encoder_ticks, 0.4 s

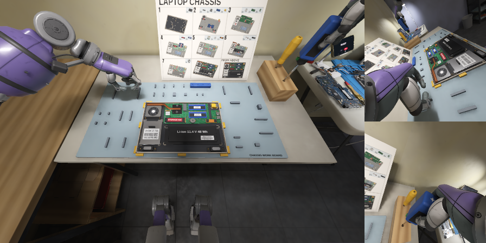R joints 124 72 -73 96 62 -84 52, 570 -432 228, 2 0 -100, 87 -50 2, 28, tips 23 27 124, 18 78 126, 4 62 124, -12 62 122. L joints 91 55 -54 95 100 -75 -49, 518 200 80, 0 0 -100, -17 99 0, 4, tips 17 -33 107, 18 -61 108, 7 -43 74, -10 -40 66. Torso joints 319. Base. Head 0 60. Camera 182 0 422, 50 0 -87, 0 -100 0
3460,2868,1217,3145,2754,1095,2638,28,23,27,124,18,78,126,4,62,124,-12,62,122,3086,2678,1437,3133,3189,1197,1493,4,17,-33,107,18,-61,108,7,-43,74,-10,-40,66,319,0,0,2048,2048,2731

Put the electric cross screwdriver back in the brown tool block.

3449,2889,1156,3170,2740,1158,2676,15,15,62,109,20,36,111,5,60,123,-12,58,120,3087,2679,1438,3135,3190,1196,1494,4,17,-33,107,18,-61,108,7,-44,74,-10,-40,66,318,0,0,2048,2047,2730
